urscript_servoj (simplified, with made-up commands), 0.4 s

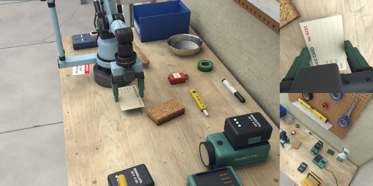R joints -6 -22 138 0 86 5, 189 19 44, 7 0 -100, 2 -100 0, 76. Camera 1051 -128 699, -78 17 -60, 23 97 -3
servoj([-0.1073, -0.3839, 2.4022, -0.0065, 1.5003, 0.0837])
rq_move(49)

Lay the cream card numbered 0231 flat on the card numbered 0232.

servoj([-0.1071, -0.1247, 2.7069, -0.0064, 1.5003, 0.0834])
rq_move(52)
